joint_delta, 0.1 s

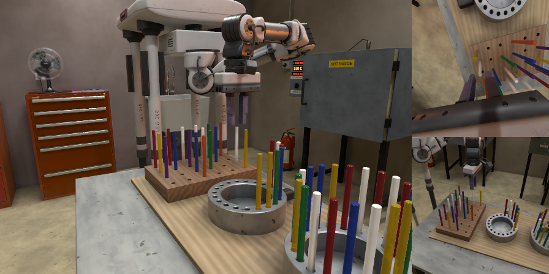R joints -54 110 78 126 67 88 -73, 597 -83 164, 0 0 -100, -1 -100 0, 22. Torso joints 627. Base. Camera 1190 -480 289, -86 45 -23, 46 89 -2

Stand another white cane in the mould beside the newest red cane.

R501498505502505497499500
